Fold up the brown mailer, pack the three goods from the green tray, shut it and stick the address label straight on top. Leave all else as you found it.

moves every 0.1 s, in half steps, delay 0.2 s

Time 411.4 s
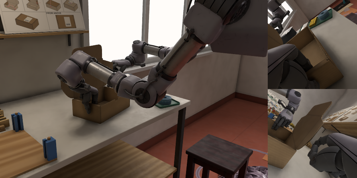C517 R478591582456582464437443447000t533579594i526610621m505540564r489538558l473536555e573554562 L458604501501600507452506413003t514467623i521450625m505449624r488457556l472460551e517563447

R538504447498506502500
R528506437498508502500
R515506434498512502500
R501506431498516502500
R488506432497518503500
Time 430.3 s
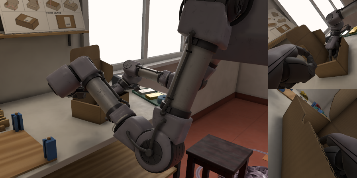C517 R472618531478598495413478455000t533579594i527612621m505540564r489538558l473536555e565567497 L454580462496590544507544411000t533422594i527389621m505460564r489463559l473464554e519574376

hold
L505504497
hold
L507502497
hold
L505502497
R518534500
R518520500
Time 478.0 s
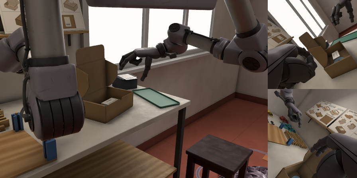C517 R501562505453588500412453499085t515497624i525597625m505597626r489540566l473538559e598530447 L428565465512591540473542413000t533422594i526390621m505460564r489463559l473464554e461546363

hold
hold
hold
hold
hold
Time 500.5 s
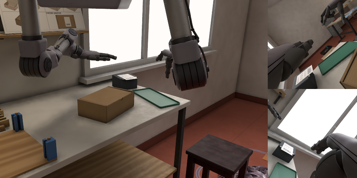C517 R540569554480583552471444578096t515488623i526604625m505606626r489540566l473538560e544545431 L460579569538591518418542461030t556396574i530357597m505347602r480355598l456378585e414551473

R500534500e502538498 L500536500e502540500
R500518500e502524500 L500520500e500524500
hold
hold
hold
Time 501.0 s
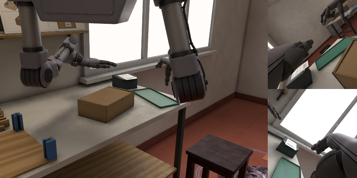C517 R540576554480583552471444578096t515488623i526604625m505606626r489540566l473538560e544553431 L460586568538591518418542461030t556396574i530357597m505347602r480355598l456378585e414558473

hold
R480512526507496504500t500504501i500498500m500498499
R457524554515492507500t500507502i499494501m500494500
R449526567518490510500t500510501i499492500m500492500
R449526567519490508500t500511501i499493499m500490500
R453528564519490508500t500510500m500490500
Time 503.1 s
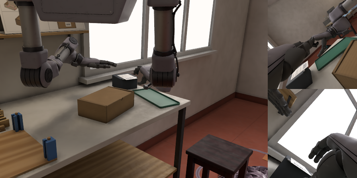C517 R508593595456555571471417547044t515517624i523576626m505576625r489540566l473538559e529554479 L460586568538591518418542461030t556396574i530357597m505347602r480355598l456378585e415558473

R481508533
R479506532
R481504531
R490502518
hold
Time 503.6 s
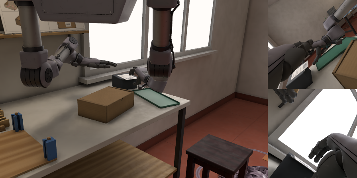C517 R501596605456555571471417547045t515517624i523576626m505577625r489540566l473538560e528548493 L460586568538591518418542461030t556396574i530357597m505347602r480355598l456378585e415558473

hold
R500500500t500502500i500498500m500499500
Rt500505500i499494500m500495500
hold
Rt500505500i499494500m500495500
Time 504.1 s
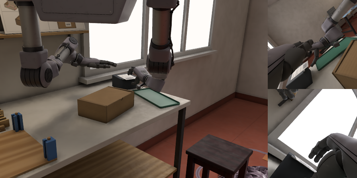C517 R501596606456555571471417547043t515518624i523575626m505576625r489540566l473538560e528548494 L460586568538591518418542461030t556396574i530357597m505347602r480355598l456378585e414558473

Rt500504500i499494500m500495500
Rt500504500i499494500m500495500
Rt500504500i499494500m500495500
Rt500504500i499494500m500495500
Rt500504500i499494500m500495500
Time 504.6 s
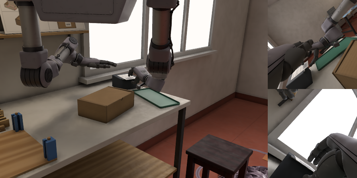C517 R501596606456555571471417547027t515525624i522565626m505567625r489540566l473538560e528548494 L460586568538591518418542461030t556396574i530357597m505347602r480355598l456378585e414558473

Rt500504500i499494499m500495500
Rt500505500i499493499m500495500
Rt500505500i499494500m500495500
Rt500505500m500495500
Rt500505500i500496500m500495500
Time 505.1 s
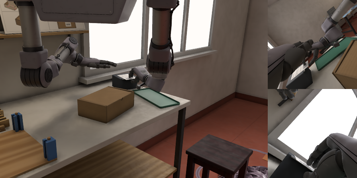C517 R501596606456555571471417547010t515532624i521555625m505559625r489540566l473538560e528548494 L460586568538591518418542461030t556396574i530357597m505347602r480355598l456378585e414558473

Rt500505500i500499500m500495500
Rt500505500m500495500
Rt500504498i500496498m500499499l500500499
Rt501511496i499491497m500496497r500500498l500500498
Rt502518493i499488496m500492495r500500497l500500497
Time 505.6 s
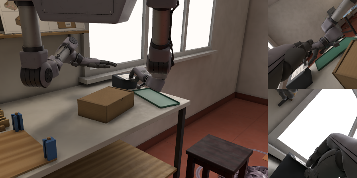C517 R501596606456555571471417547003t515536625i521553626m505554626r489540566l473538560e528548494 L460586568538591518418542461030t556396574i530357597m505347602r480355598l456378585e414558473

Rt502518493i499488495m500491495r500500497
Rr500500497l500500498
Ri499488495r500500497l500500498
Rr500500497l500500498
Rt502515494r500500497l500500498
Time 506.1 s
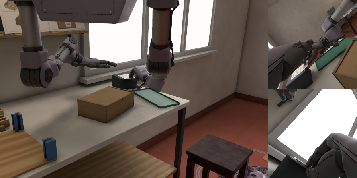C517 R501596606456555571471416547000t515539623i521552626m505553624r489540562l473538556e528548494 L460586568538591518418542461030t556396574i530357597m505347602r480355598l456378585e414558473

Rr500501497l500501498
hold
R500504498r500501498l500501498
R501492496
R503478495
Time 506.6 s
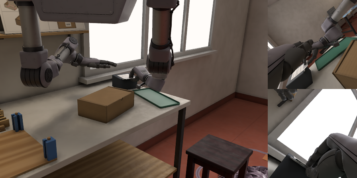C517 R501596606456555571471416547000t515540623i521552626m505553624r488541558l473539553e528548493 L460586568538591518418542461030t556396574i530357597m505347602r480355598l456378585e414558473

R506470489i499488495r500501499l500501499
R510468484
R507466487
R504466491
R510466484i499488495r500501500l500501499
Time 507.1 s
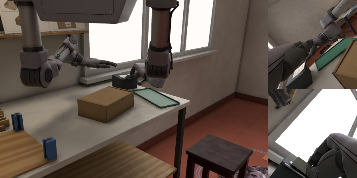C517 R502589604456556571471417548000t515541623i521551625m505551623r488542556l472540552e525552485 L460586568538591518418542461030t556396574i530357597m505347602r480355598l456378585e414558473

R516466475
R519466471
R517464471
R513456476500500500500
R513448480
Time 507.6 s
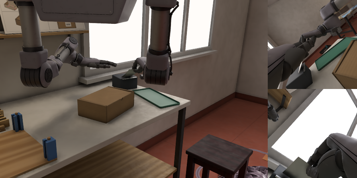C517 R506578597456556571471417548000t515541623i521551625m505551623r488543556l472541551e525555475 L460586568538591518418542461030t556396574i530357597m505347602r480355598l456378585e414558473

R512446482
R510450482
R505468489
hold
hold
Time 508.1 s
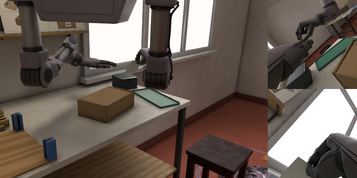C517 R509566593456556571471417548000t515541623i521551625m505551623r488543556l472541551e524557469 L460586568538591518418542461030t556396574i530357597m505347602r480355598l456378585e414558473

Rt502514495i499487494m500495498
hold
B496498503
B489493508
B481487514
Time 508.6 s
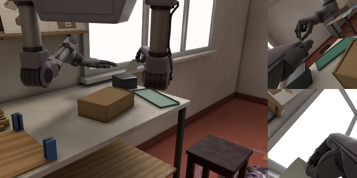C517 R509565593456556571471417548000t515540623i521550625m505551624r488543556l472541551e524557469 L460586568538591518418542461030t556396574i530357597m505347602r480355598l456378585e415558472

B474482520
B467478526
B460473531
B455469535
B451466538
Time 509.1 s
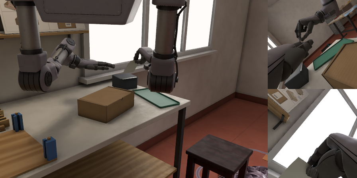C517 R505565581451556567468417545000t515540623i521550625m505551624r488543556l472541551e530557457 L458586553537591521421542455030t556396574i530357597m505347602r480355598l456378585e421558451

B448465540
B445462543
B445461544
B445462544
R502498502 B446462543
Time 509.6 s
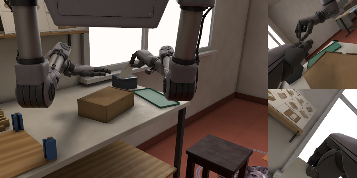C517 R501566554442556559461417540000t515540623i521550625m505551624r488543556l472541551e545557435 L458586519533591526429542443030t556396574i530357597m505347602r480355598l456378585e438558412

B448464541
B449465540
B453468537
B459472532
B465476527
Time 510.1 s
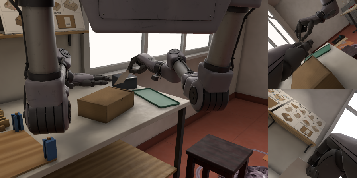C517 R500566527433556549455417533000t515540623i521550625m505551624r488543556l472541551e562557417 L464586485528591531439542433030t556396574i530357597m505347602r480355598l456378585e460558377

B471480523
B478485517
B485491511
B493496505
hold
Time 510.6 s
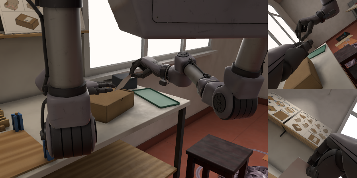C517 R503566511429556542452417529000t515540623i521550625m505551624r488543556l472541551e572557408 L470586466525591534446542428030t556396574i530357597m505347602r480355598l456378585e474558361

hold
hold
hold
R476504515 L474510515500496500500
R450506532 L446518533498494502500
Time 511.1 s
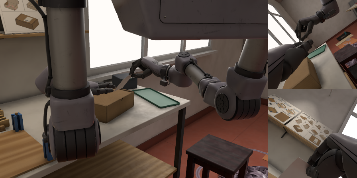C517 R502565511429556542452417529000t515540623i521550625m505551624r488543556l472541551e572557408 L470586466525591534446542427030t556396574i530357597m505347602r480355598l456378585e474558361

R436502541500498500500 L431518542498492502500
R438504540 L434520541498492502500
R445508537 L439524536498492502500
R443508537 L439522536500492502500
R443504537500498500500 L437520537500492502500
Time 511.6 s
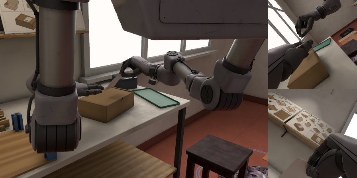C517 R488567519428556541452417528000t515540623i521550625m505551624r488543556l472541551e560552420 L455591475523592533450540423030t556396574i530357597m505347602r480355598l456378585e460557369

R446504533 L441518534500492502500
R467504521 L464512523500494502500
R490502506 L489504506
hold
hold
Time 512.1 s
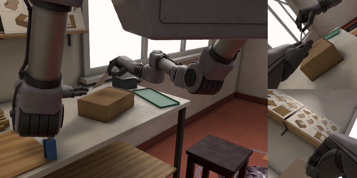C517 R476568527428556541452417528000t515540623i521550625m505551624r488543556l472541551e554546429 L441595483519592534454539420030t556396574i530357597m505347602r480355598l456378585e452554375

R500510498502502498500
R502522492505504497500
R502528490
R501526496
R502522502
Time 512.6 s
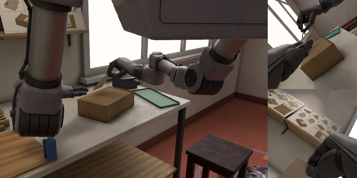C517 R476572526429556543451417527000t515540623i521550625m505551624r488543556l472541551e554547428 L442595483519592534454539420030t556396574i530357597m505347602r480355598l456378585e452554375

R504522501
R508524493498500498500
R512524490
R514522491499500496500
R516522493497500495500 L501502504
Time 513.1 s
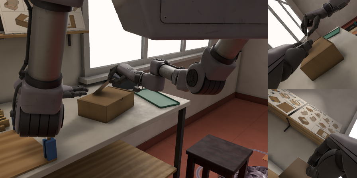C517 R478578525430557543450418527000t515540623i521550625m505551624r488543556l472541551e556547429 L442595483519592534454539420030t556396574i530357597m505347602r480355598l456378585e452554375

R512520492497500495500 L509508516
R510520494 L518514529
R509520496499500496500 L523516534
R511520496497500495500 L525516536500498500500
R507518495497500495500 L526516539
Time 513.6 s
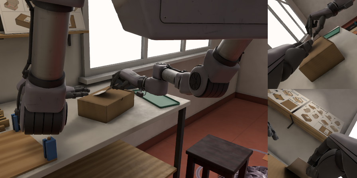C517 R481584523432560542447420529000t515540623i521550625m505551624r488543556l472541551e558548428 L444597487519592534454539420030t556396574i530357597m505347602r480355598l456378585e455554381

R505516497497500495500 L528516541500500500500
R502512498497500495500 L526516542
R502510498497500493500 L524516540
R502506498497500495500t503514495i499486494 L517510524
hold
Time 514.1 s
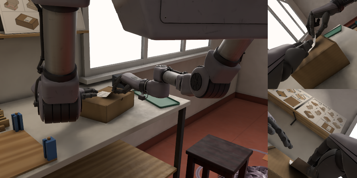C517 R483589522435564540444423531000t515540623i521550625m505551624r488543556l472541551e558549427 L451602498519592534455539420030t556396574i530357597m505347602r480355598l456378585e461551393

hold
hold
hold
hold
L498500500
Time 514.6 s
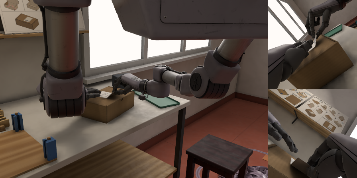C517 R483589522436566540443425532000t515540623i521550625m505551624r488543556l472541551e558549427 L453603500519592534455539420030t556396574i530357597m505347602r480355598l456378585e461551393

R498500500 L496500501
hold
hold
hold
L513508515
